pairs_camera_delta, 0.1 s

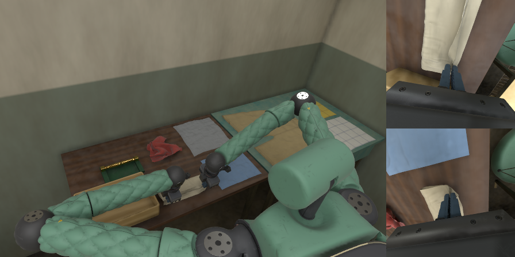R 59 278 1344, -18 63 76, 45 74 -50, 2. L -114 327 1261, -19 63 75, 45 74 -51, 6. Camera 1073, 7 -78 -62

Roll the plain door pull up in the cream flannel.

R: position x=+0 y=+10 z=+7 rotation rx=+0.6 ry=-0.2 rz=+0.3 grip=+3 | L: position x=-1 y=+11 z=+8 rotation rx=+0.6 ry=-0.1 rz=+0.3 grip=-2
